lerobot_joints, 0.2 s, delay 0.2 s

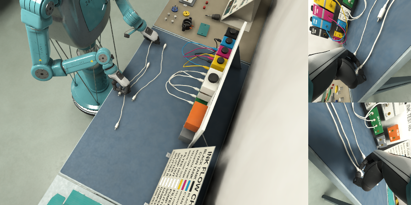R joints -5 26 -25 122 -19 -82 30, 362 -276 5, -2 -37 -93, 100 -6 0, 1, tips 18 35 106, 18 57 108, 6 43 73. L joints 11 9 -46 107 -27 -89 32, 397 113 4, 3 37 -93, -100 9 0, 1, tips 18 -35 105, 20 -58 107, 7 -43 73. Torso joints 392. Base. Camera 666 -769 1088, -10 42 -90, 94 35 6
{"right_j1.pos": -5.2, "right_j2.pos": 25.8, "right_j3.pos": -25.2, "right_j4.pos": 121.9, "right_j5.pos": -18.7, "right_j6.pos": -81.8, "right_j7.pos": 29.9, "right_grip.pos": 1, "right_thumb_x.pos": 17.8, "right_thumb_y.pos": 34.5, "right_thumb_z.pos": 105.9, "right_index_x.pos": 18.4, "right_index_y.pos": 57.4, "right_index_z.pos": 107.5, "right_middle_x.pos": 6.4, "right_middle_y.pos": 43.3, "right_middle_z.pos": 73.2, "left_j1.pos": 11.3, "left_j2.pos": 9.4, "left_j3.pos": -46.4, "left_j4.pos": 107.1, "left_j5.pos": -26.9, "left_j6.pos": -88.6, "left_j7.pos": 31.7, "left_grip.pos": 1, "left_thumb_x.pos": 17.9, "left_thumb_y.pos": -34.7, "left_thumb_z.pos": 105.2, "left_index_x.pos": 19.5, "left_index_y.pos": -57.7, "left_index_z.pos": 106.8, "left_middle_x.pos": 6.5, "left_middle_y.pos": -43.2, "left_middle_z.pos": 72.9, "t1.pos": 392.0, "forward.pos": 0.0, "left.pos": 0.0, "turn_left.pos": 0.0}

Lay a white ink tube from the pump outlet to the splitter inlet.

{"right_j1.pos": -0.7, "right_j2.pos": 30.9, "right_j3.pos": -26.4, "right_j4.pos": 133.2, "right_j5.pos": -8.9, "right_j6.pos": -86.9, "right_j7.pos": 19.0, "right_grip.pos": 0, "right_thumb_x.pos": 19.0, "right_thumb_y.pos": 43.4, "right_thumb_z.pos": 102.4, "right_index_x.pos": 20.7, "right_index_y.pos": 48.9, "right_index_z.pos": 103.5, "right_middle_x.pos": 6.4, "right_middle_y.pos": 43.4, "right_middle_z.pos": 69.0, "left_j1.pos": 16.5, "left_j2.pos": 11.6, "left_j3.pos": -45.7, "left_j4.pos": 117.8, "left_j5.pos": -17.5, "left_j6.pos": -96.3, "left_j7.pos": 16.7, "left_grip.pos": 0, "left_thumb_x.pos": 18.1, "left_thumb_y.pos": -41.2, "left_thumb_z.pos": 102.5, "left_index_x.pos": 19.8, "left_index_y.pos": -49.3, "left_index_z.pos": 102.9, "left_middle_x.pos": 6.5, "left_middle_y.pos": -43.2, "left_middle_z.pos": 68.6, "t1.pos": 391.7, "forward.pos": 0.2, "left.pos": 0.0, "turn_left.pos": 0.0}
